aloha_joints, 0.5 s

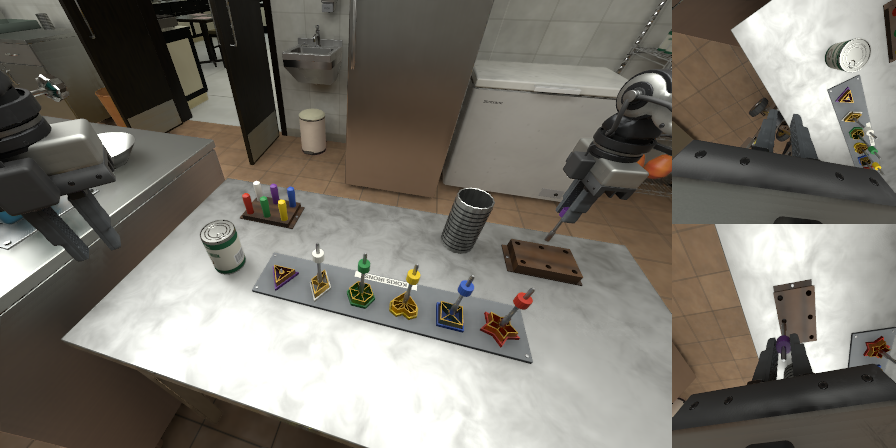R joints 87 53 -84 64 -93 93 -70, 532 -412 124, 0 0 -100, -99 16 0, 18. L joints 131 73 -110 127 111 -99 90, 315 285 233, 0 0 -100, 59 -81 0, 20. Torso joints 258. Base. Head 3 43. Camera 123 4 453, 73 4 -68, 5 -100 0
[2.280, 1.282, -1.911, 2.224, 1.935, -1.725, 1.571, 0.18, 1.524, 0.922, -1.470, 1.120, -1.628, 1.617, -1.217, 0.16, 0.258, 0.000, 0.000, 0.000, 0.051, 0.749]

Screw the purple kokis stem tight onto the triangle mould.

[2.281, 1.282, -1.911, 2.224, 1.935, -1.726, 1.571, 0.18, 1.716, 0.872, -1.415, 1.129, -1.599, 1.851, -1.478, 0.00, 0.257, 0.000, 0.000, 0.000, 0.051, 0.749]
